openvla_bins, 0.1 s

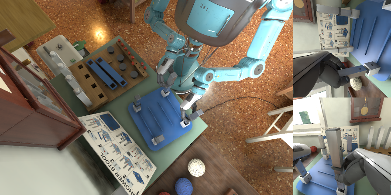R 115 -70 878, 29 82 50, -88 44 -21, 19, tips 15 29 124, 20 62 126, 4 63 125. L 220 99 834, 29 82 49, 88 -43 21, 19, tips 15 -29 124, 22 -62 126, 3 -63 125. Base. Camera 1732, 7 -32 -95

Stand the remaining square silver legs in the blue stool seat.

128 128 128 128 128 128 11 128 128 128 128 128 128 128 128 128 129 129 128 128 127 126 11 128 128 128 128 128 128 128 128 128 128 128 128
